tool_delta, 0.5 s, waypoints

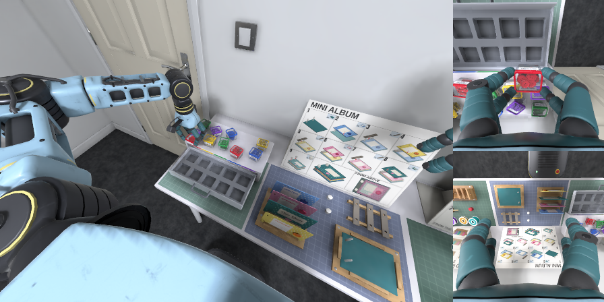R 334 167 96, 0 100 0, -89 0 45, 112, tips 19 -66 131, 19 66 131, -19 66 131, -19 -66 131. L -135 460 428, 1 100 1, -88 0 47, 39, tips 19 27 130, 19 -28 131, -19 -28 131, -19 27 131. Base. Head 27 52. Camera 1399, 0 79 61, 100 0 0

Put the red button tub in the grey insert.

R499499501500500500500i500500500m500500500r500500500 L517518583499501500486t500488497i500520494m500519495r500482495 B500500500 E500496
